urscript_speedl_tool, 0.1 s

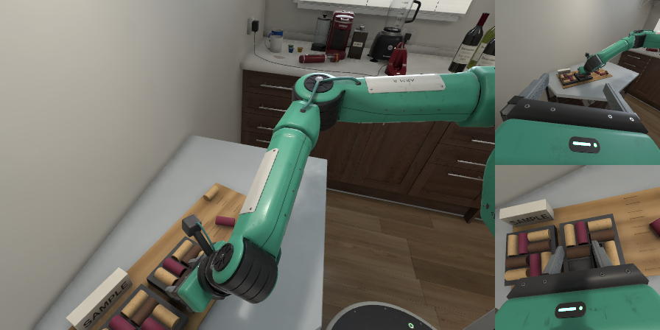R -106 507 263, -57 76 33, 50 0 87, 56. L 114 259 -136, -55 13 82, 83 12 54, 110. Base. Camera 554, 3 63 78, 100 -4 0

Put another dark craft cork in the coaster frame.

speedl(in_tool([0.000, 0.000, 0.000, 0.00, 0.00, 0.00]), a=5) # right
rq_move(113) # right
speedl(in_tool([0.000, 0.000, 0.000, 0.00, 0.00, 0.00]), a=5) # left
rq_move(0) # left
set_base([0.000, 0.000, 0.00])
